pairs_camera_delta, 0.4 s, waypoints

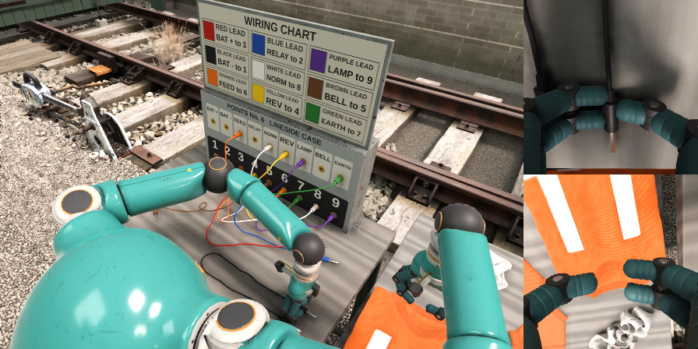R 328 270 751, -1 79 61, -66 -46 59, 21, tips 0 -20 129, 12 18 131, -12 19 130. L 98 350 943, -2 79 61, 67 -44 60, 5, tips 0 12 127, 12 -10 129, -12 -11 129. Base. Camera 1705, 1 -79 -62

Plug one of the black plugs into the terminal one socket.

R: position x=+0 y=+0 z=+0 grip=-1 thumb thumb_x=+0 thumb_y=+0 thumb_z=+1 index index_x=+0 index_y=+1 index_z=+0 middle middle_x=+0 middle_y=+1 middle_z=+0 | L: position x=-23 y=-63 z=-14 rotation rx=+0.2 ry=-10.0 rz=-7.9 grip=-5 thumb thumb_x=+0 thumb_y=-22 thumb_z=-16 index index_x=+0 index_y=+20 index_z=-12 middle middle_x=+0 middle_y=+21 middle_z=-12 | base forward=+0 left=+0 turn_left=+0.0
